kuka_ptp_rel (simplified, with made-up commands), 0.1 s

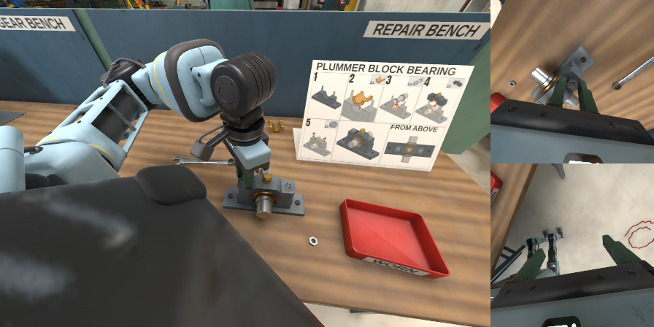R joints 44 115 18 124 129 -101 39, 310 -381 255, 0 0 -100, 0 -100 0, 110. L joints 121 59 -73 138 104 -101 -116, 346 231 105, 0 0 -100, 28 96 0, 24. Torso joints 363. Base. Head 46 47. Camera 184 58 404, 47 50 -73, 72 -69 0

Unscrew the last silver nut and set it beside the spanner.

L: PTP_REL {A1 -0.10, A2 -0.34, A3 0.20, A4 -0.14, A5 -0.02, A6 -0.29, A7 -2.47}
